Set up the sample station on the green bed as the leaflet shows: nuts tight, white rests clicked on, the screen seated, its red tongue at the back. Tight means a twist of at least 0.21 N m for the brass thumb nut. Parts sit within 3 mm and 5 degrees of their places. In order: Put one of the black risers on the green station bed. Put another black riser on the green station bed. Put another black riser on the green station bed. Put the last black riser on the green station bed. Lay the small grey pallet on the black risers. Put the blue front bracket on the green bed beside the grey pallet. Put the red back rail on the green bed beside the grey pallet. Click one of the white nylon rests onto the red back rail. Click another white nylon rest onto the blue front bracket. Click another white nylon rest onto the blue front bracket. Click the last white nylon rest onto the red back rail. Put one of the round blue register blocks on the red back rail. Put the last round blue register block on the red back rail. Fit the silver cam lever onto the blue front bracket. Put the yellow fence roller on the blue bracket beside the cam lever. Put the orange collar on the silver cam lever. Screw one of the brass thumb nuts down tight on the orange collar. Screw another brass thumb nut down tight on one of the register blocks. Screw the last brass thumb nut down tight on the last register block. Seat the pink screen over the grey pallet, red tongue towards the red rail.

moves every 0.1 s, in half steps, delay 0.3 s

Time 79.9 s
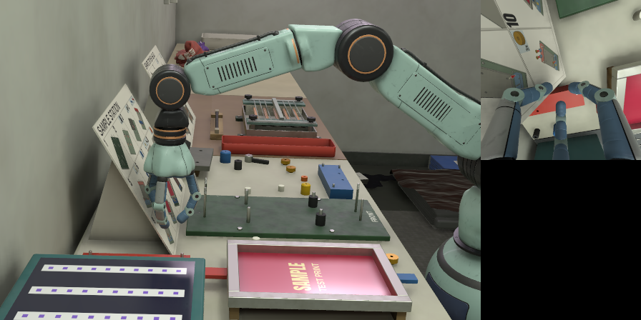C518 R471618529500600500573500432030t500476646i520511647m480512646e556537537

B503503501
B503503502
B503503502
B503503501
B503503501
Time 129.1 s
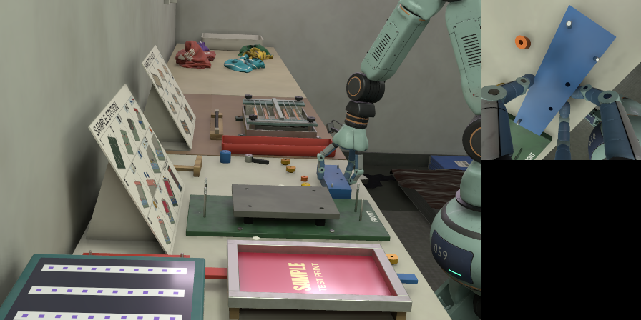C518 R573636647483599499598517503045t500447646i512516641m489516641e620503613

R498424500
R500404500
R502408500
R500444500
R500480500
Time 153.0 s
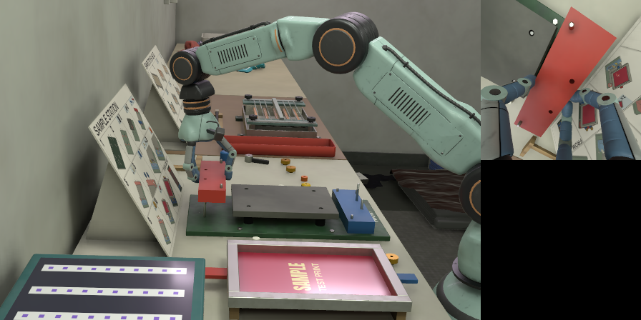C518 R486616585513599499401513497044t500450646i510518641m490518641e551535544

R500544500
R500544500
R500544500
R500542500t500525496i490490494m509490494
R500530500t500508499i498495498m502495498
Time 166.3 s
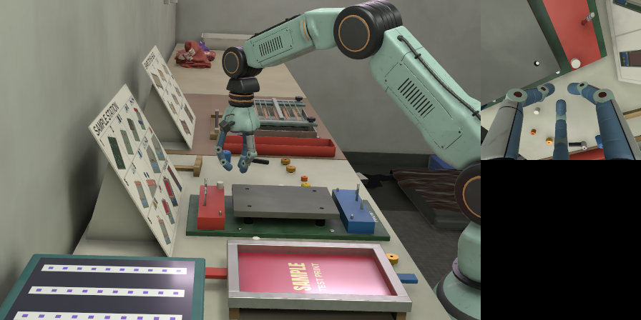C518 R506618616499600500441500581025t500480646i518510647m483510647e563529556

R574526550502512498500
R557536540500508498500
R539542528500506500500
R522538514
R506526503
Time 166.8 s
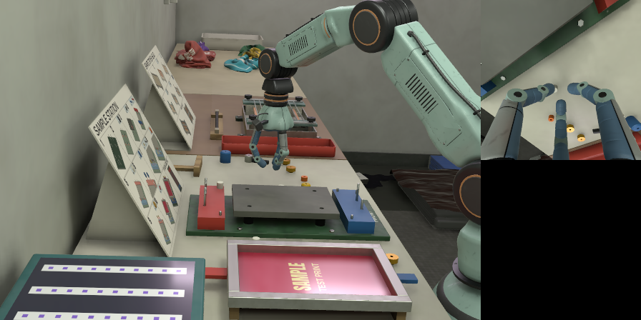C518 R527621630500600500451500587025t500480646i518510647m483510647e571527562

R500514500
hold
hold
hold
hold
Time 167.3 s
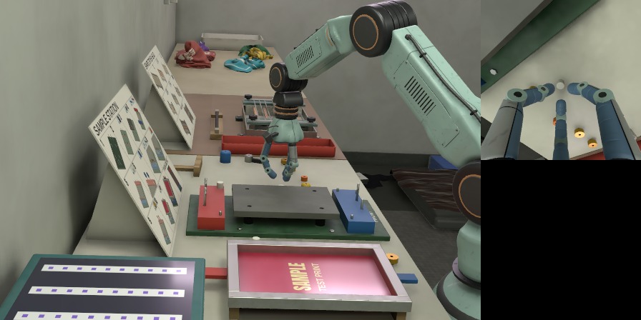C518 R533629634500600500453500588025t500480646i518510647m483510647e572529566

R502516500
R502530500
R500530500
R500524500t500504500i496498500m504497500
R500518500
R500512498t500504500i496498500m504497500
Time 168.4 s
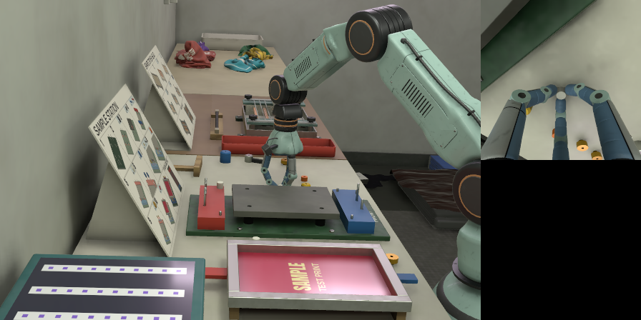C518 R533637634500600500453500588014t500485647i514508647m487507647e571532568

Rt500517490i478488484m522487484
Rt500519490i477487484m523487484
Rt500518490m522487484
R502496500i479488486
R508478495500504500500
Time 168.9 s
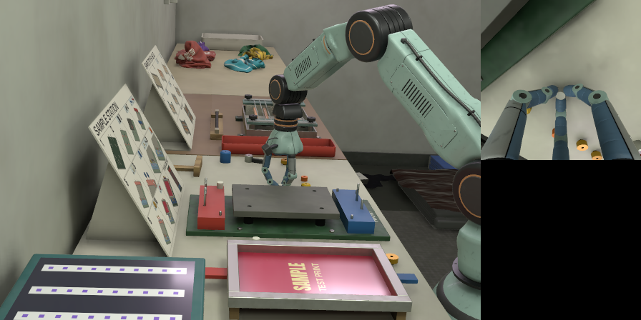C518 R533637634500600500453500588010t500486646i511507645m489506646e571532568

R517458486500508500500i479487486
R539452470500514498500
R560454455500522498500
R573460446500528500500
R576468442498530500500
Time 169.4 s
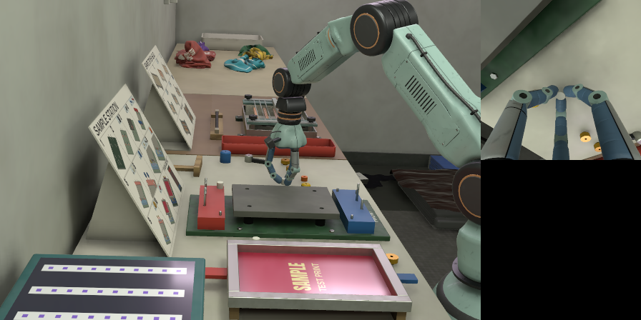C518 R535632633500600500456500590009t500487646i511507645m490506646e572529565

R576474442498530498500
R574478444500528498500m521486485
R567484451500526498500
R554490458498520498500
R530504479498512498500
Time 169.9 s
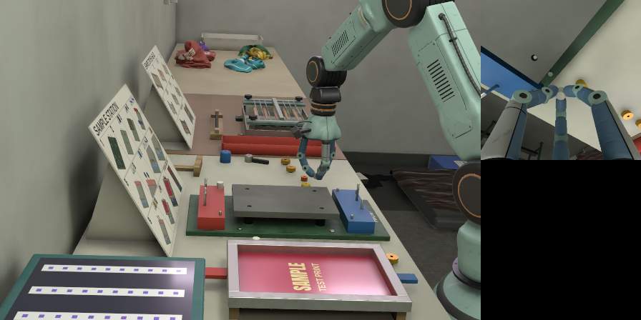C518 R555622617500600500482500598009t500487646i511507645m490506646e583513551

R509516493
R500516500
R500506500
hold
hold
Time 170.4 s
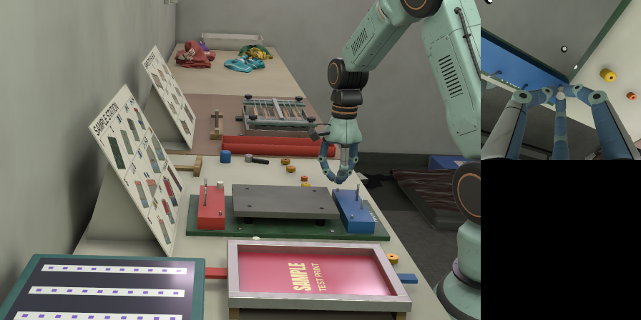C518 R565622610500600500494500600009t500487646i511507645m489506646e588508544

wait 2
R502504500t500518489i480487486
R502510500
R504512500
R504512500
R502510500t500518490m521485485
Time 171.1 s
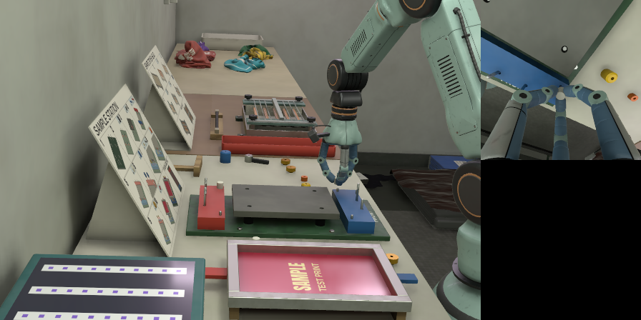C518 R565623610500600500494500600009t500487646i511507645m489506646e588508544

R500510500
R500512500
R500512500
R500512500
R500508500
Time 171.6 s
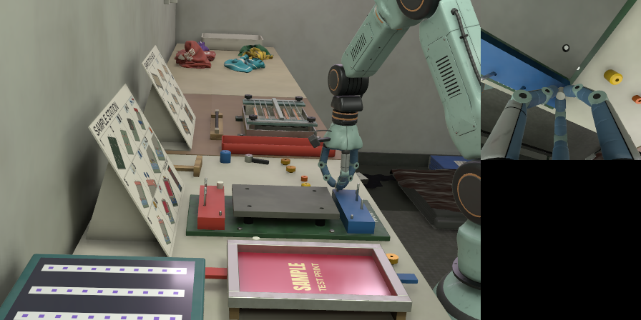C518 R566626610500600500494500600009t500487646i511507645m489505646e587509546

hold
Ri480486486m521489485
hold
R500500500
hold
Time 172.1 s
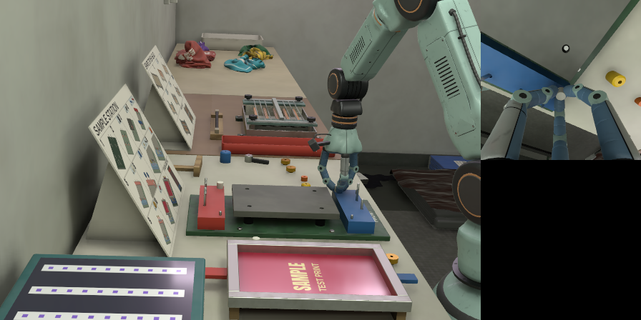C518 R566627610500600500494500600009t500487646i511506645m489504646e587510547

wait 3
R500502500t500510495i489492493m513494493
R500504500t500501500i499499500m501499500
Rt500498500i502501500m498501500
Rt500496500i503502500m497501500
Rt500496500i504502500m496502500
Rt500497500i503502500m497501500
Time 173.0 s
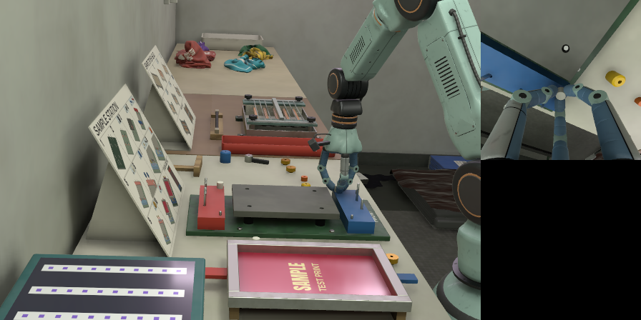C518 R566627610500600500494500600011t500486646i512507646m488505646e587510547

R500500498t500497500m497501500
R500480498i503502501
R495458492500496500500
R478464462500488500500t500499501m498502501
R460484428500480500500m498503501
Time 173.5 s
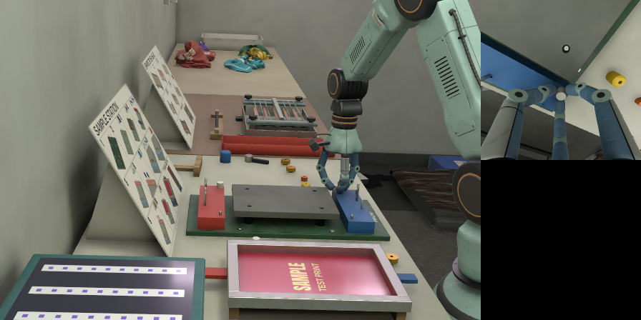C518 R566627610500600500494500600019t500482646i516509645m485506645e587510547

R451496415500476500500t500499501
R448498411500476500500
R450500413498476500500
R450502411498474502500m500501500
R448504411498474502500
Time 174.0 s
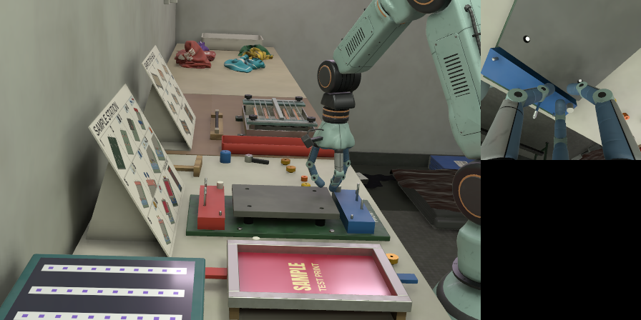C518 R557621594501600501479500598023t500480647i517510646m483509646e588505535

R448504411498474500500
R448506413498476500500
R450508411498476500500
R450512411498476500500
R451514415498476502500
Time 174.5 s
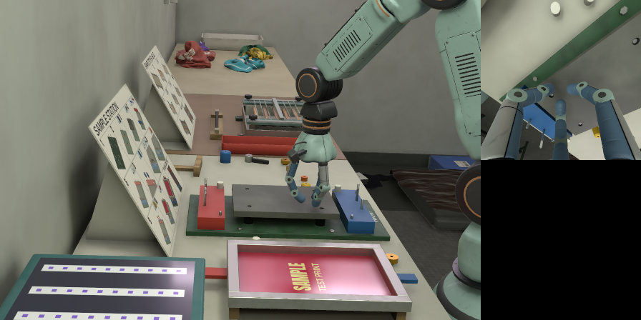C518 R543622570501600501456500590024t500480647i517510646m483510646e589503525

R456520428498478502500
R466524443498482500500
R480526466
R493524487
R500514498498500502500
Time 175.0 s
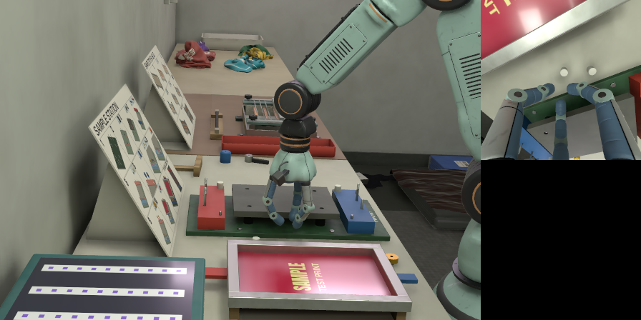C518 R530626548501600501438500578024t500480647i517510646m483510646e587503520

hold
hold
hold
hold
R496516502
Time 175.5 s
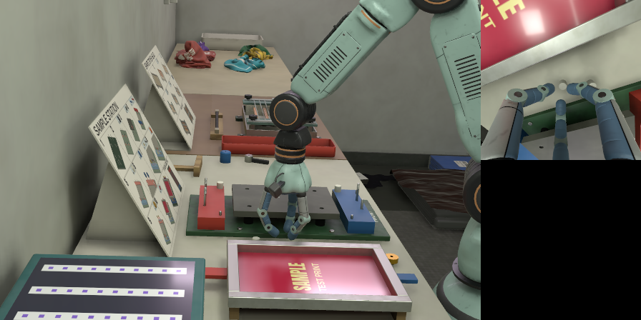C518 R528630545500600500436500577024t500480647i517510646m483510646e583505520

R494530505
R494532505
R498524502t500505500i497498500m504498500
R500516500
R500508498t500505500i496498500
R500504500t500505500i496498500m504498500
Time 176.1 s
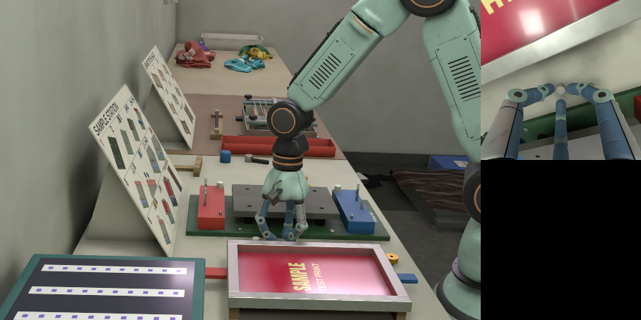C518 R527634546500600500436500577024t500480647i517510646m483510646e579507522

Rt500505500i496498500m504498500
Rt500501500i499499500m504498500
Rt500504498i496497498m504497498
Rt500511494i486492492m513492492
Rt500518489i478488485m521488485
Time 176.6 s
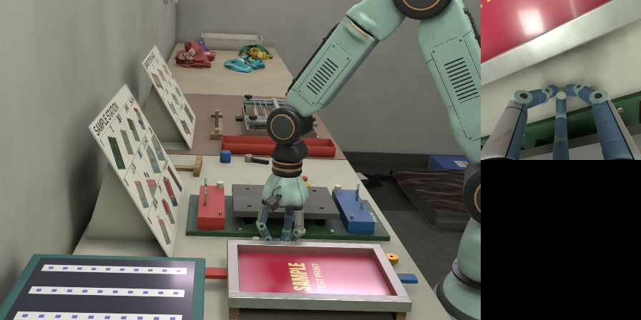C518 R527637546500600500436500577014t500486647i514508646m487508647e577508523

Rt500519489i477487484m522487484
hold
R502496500
R511478505500506500500
R523458512500518500500
R549450527500538500500
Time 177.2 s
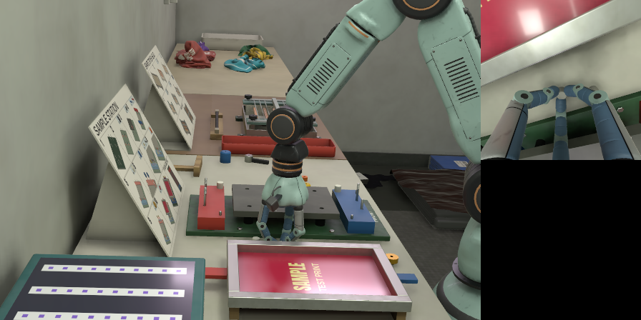C518 R527637546500600500436500577009t500488646i512507646m489506646e577508523

R575454540500558498500
R588464547500568498500
R592470548502570498500
R594476548502570498500
R592478548502570498500
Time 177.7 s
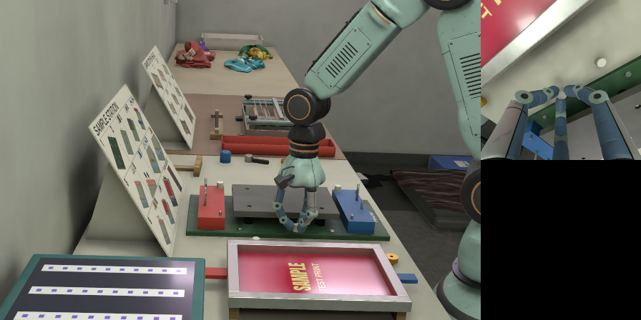C518 R538627552500600500459500591009t500488646i512507646m489506646e589502520

R581484544502562498500
R566490535500550498500
R538506520500530498500
R513518509
R502516502t500517490i478486484m522489485
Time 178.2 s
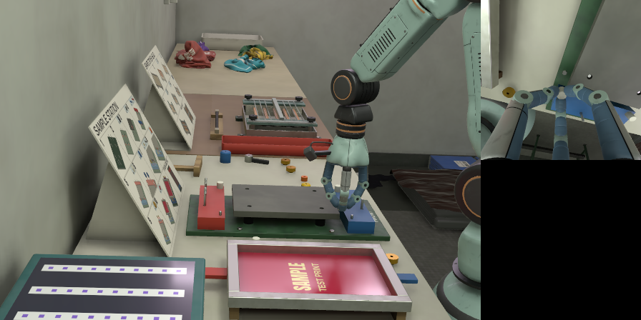C518 R562620564499600500522500598009t500488646i512507646m489506646e601499514

R500506500502500498500
hold
hold
hold
R498502500
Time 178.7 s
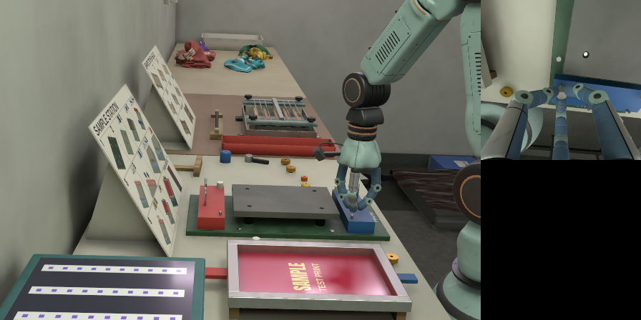C518 R567623567500600500534500594009t500488646i512507646m489507646e600499515

R498506498
R498510498
R498512498
R498512500
R500512500
R500512500
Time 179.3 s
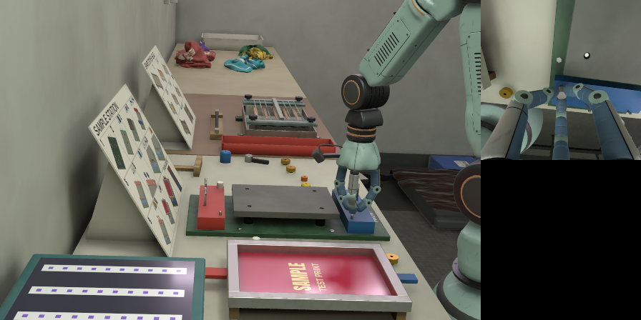C518 R567624567500600500535500594009t500488646i512507646m490507646e600499516

R500510500
R500510500
R500508500
hold
R500500500
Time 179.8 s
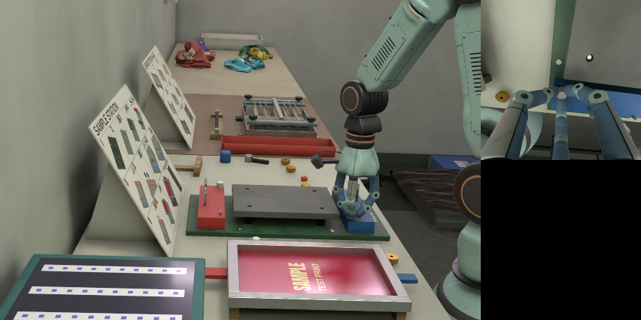C518 R567627567500600500535500594009t500488646i512507646m490507646e598500518

Rm520487485
hold
hold
hold
hold
Rt500509496i488493493m511494494
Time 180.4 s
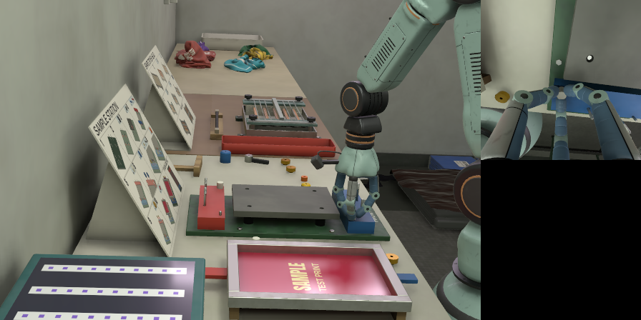C518 R567627567500600500535500594010t500488646i512507646m489506645e598500518

Rt500499500i499500500m501500500
Rt500498500i502501500m498501500
Rt500496500i503502500m497502500
Rt500494500i504503500m495502500
Rt500493500i505503500m494503500
Rt500496500i503502500m496502500
Rm498501500
Ri500500501m500500501
Rm500500501
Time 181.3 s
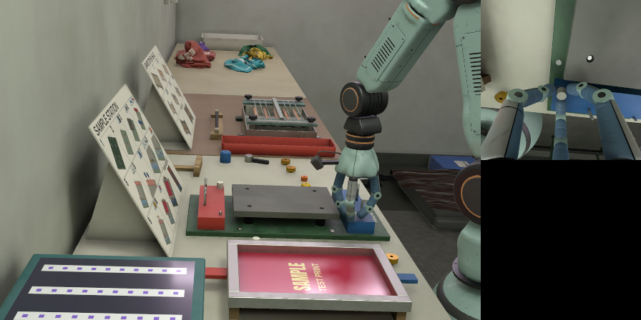C518 R567627567500600500535500594023t500480646i517510646m483509646e598500518

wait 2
R498474500
R490454497500498500500
R454464485500492500500
R417486475500486500500
R398498471498482500500
R394502467498482500500
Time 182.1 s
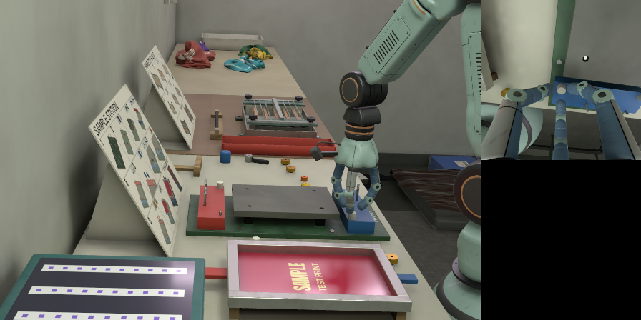C518 R565621566500600500533500594025t500479646i518510647m482510647e600499515

R396506467500482502500
R398510467498482502500
R400512469498482502500
R400516469498482502500
R415524473498486502500
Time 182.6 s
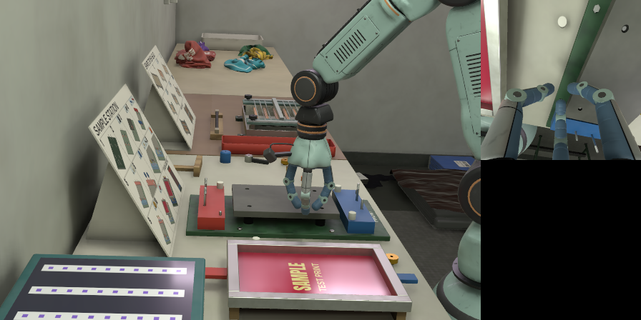C518 R538621558501600501518499598025t500479646i518510647m482510647e592501519

R433528479500490502500
R462528488500494502500
R485526496
R498516500
hold
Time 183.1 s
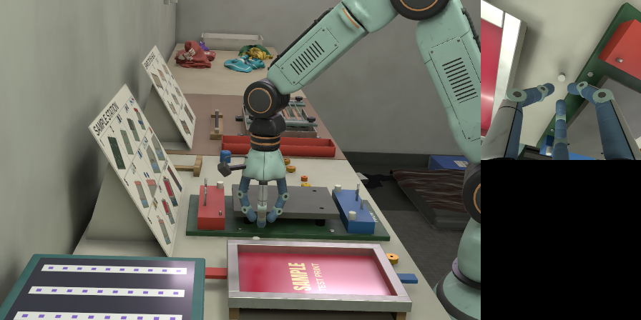C518 R517625551501600500505500600025t500479646i518510647m482510647e577508523

hold
hold
hold
R498518500
R498532500
R498534500
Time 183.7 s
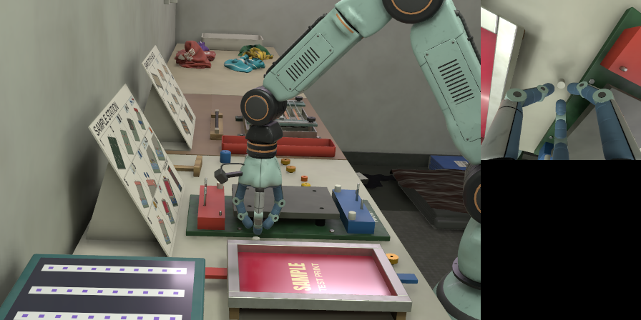C518 R515629551500600500504500600025t500479646i518510647m482510647e574509524

R500526500t500504500i495497500m505498500
R500516500
R500510500t500504501i495497500m505497500
Rt500504501i495497500m505497500
R500502500t500505500i495497500m505497500
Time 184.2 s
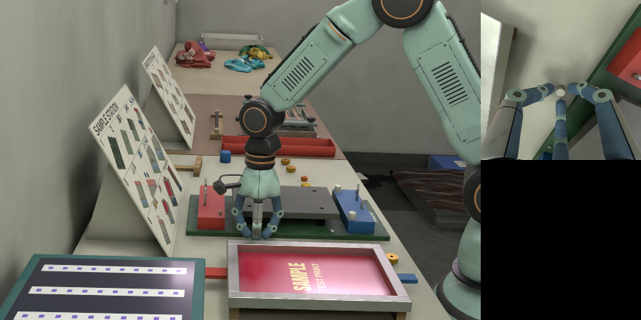C518 R514635551500600500504500600024t500480646i517510647m483510647e570512525

Ri497498500m501499500
Rt500508496i490494494m509494494
Rt500514492i481489487m518489488
Rt500520488i475486481m524486482
Rt500519489i477487483
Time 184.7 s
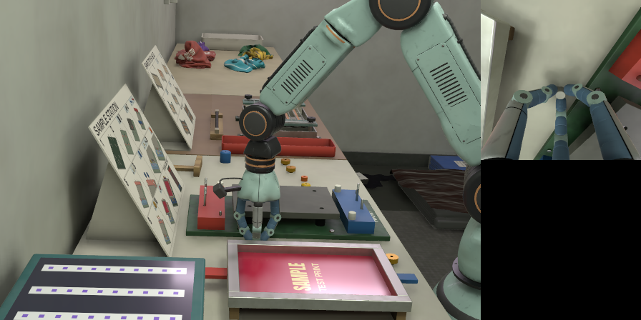C518 R514637551500600500504500600013t500485648i512507648m488507648e570512526

hold
R500496500500498500500
R496478502
R489458509500494500500
R470446523500486500500
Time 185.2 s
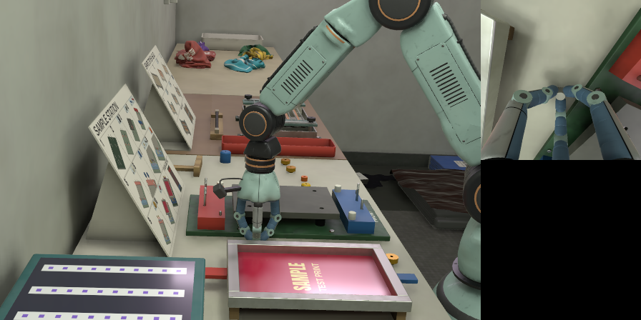C518 R514637551500600500504500600009t500487646i510506646m489506646e569512526

R452446535500478500500
R438454545500472500500
R435464547500470500500
R444476542500472500500
R457488533500478500500
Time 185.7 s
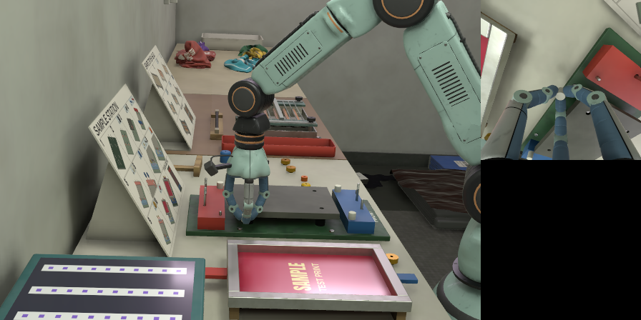C518 R507625557500600500491500600009t500487646i510506646m489506646e571511526

R476504517500488500500
R490514505
R500512500i478486483m523488484
hold
hold
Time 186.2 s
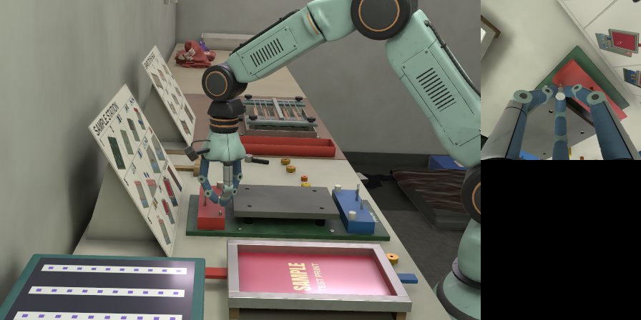C518 R495621565500600500472500596009t500487646i510506646m489506646e564517531

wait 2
R500502500
R498508498
R498512498
R498512498
R500510498
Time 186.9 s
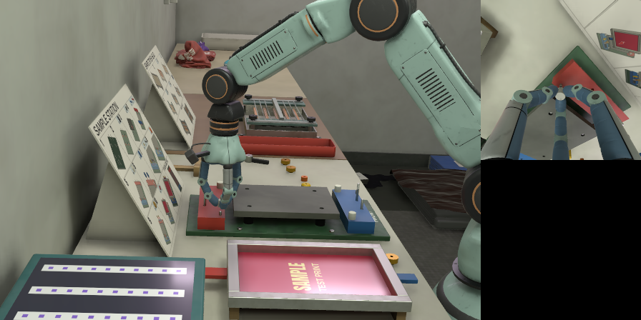C518 R496622565500600500473500596009t500487646i510506646m489506646e563518531

R500512500
R500512500
R500512500
R500510500
R500510500
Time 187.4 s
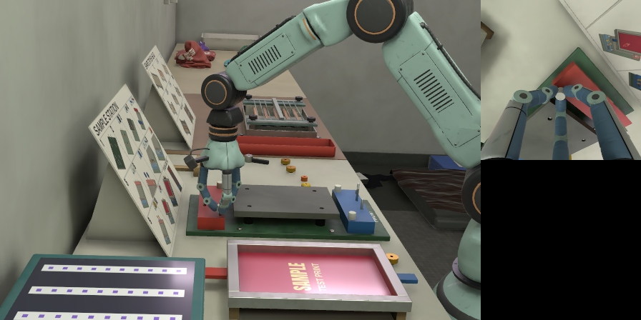C518 R495626565500600500473500596009t500487646i510506646m489506646e562519532

hold
R500500500
Ri478485484m523489484
hold
hold
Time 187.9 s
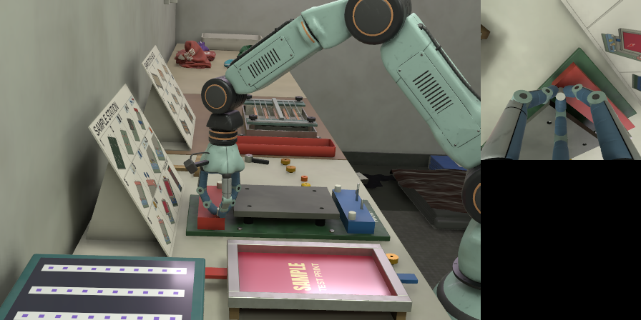C518 R495627565500600500473500596009t500487646i510506646m489506646e561520532

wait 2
Rt500514492i482488488m519490488
Rt500506497i493495496m508496496
Rt500499500i501500500m499500500
Rt500497500i502502500m497502500
Rt500496500i504502500m496502500
Rt500494500i506503500m495503500
Rt500496500i506503500m495503500
Ri506503500
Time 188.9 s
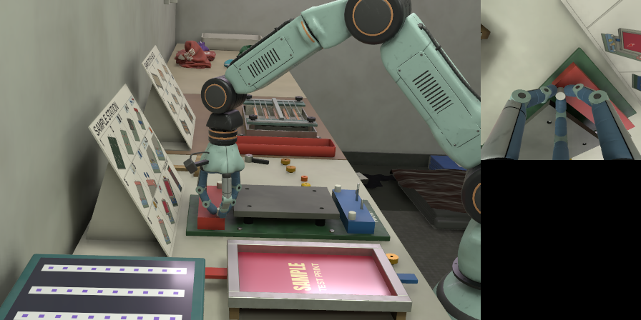C518 R495627565500600500473500596014t500484646i513508646m487508646e561519532

Ri505503501
hold
hold
R500476498t500492501i510506501m493504501
R495452490500502500500t500492500i511506500
R483458458500506500500t500493500i505503500
